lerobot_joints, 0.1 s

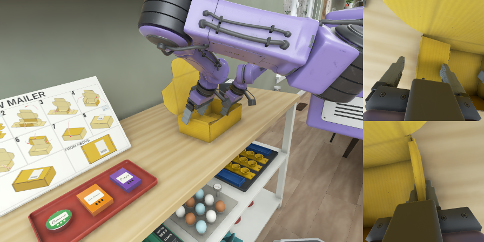R joints 90 32 70 107 -105 -77 106, 527 -70 23, 47 3 -88, 6 -100 0, 13. L joints 119 39 49 120 -96 -66 110, 515 150 90, 49 2 -87, 5 -100 0, 83. Torso joints 758. Base. Camera -8 668 423, 68 -59 -43, -69 -72 -10
{"right_j1.pos": 89.7, "right_j2.pos": 31.6, "right_j3.pos": 69.6, "right_j4.pos": 107.4, "right_j5.pos": -104.6, "right_j6.pos": -77.0, "right_j7.pos": 106.4, "right_grip.pos": 14, "left_j1.pos": 118.8, "left_j2.pos": 39.3, "left_j3.pos": 48.6, "left_j4.pos": 120.2, "left_j5.pos": -96.4, "left_j6.pos": -66.3, "left_j7.pos": 109.8, "left_grip.pos": 88, "t1.pos": 758.2, "forward.pos": 0.0, "left.pos": 0.0, "turn_left.pos": 0.0}

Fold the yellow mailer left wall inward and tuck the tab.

{"right_j1.pos": 89.2, "right_j2.pos": 31.4, "right_j3.pos": 69.2, "right_j4.pos": 107.2, "right_j5.pos": -106.7, "right_j6.pos": -76.8, "right_j7.pos": 107.4, "right_grip.pos": 9, "left_j1.pos": 115.1, "left_j2.pos": 37.8, "left_j3.pos": 48.9, "left_j4.pos": 118.6, "left_j5.pos": -99.3, "left_j6.pos": -66.0, "left_j7.pos": 111.5, "left_grip.pos": 74, "t1.pos": 759.0, "forward.pos": -0.1, "left.pos": 0.0, "turn_left.pos": 0.0}
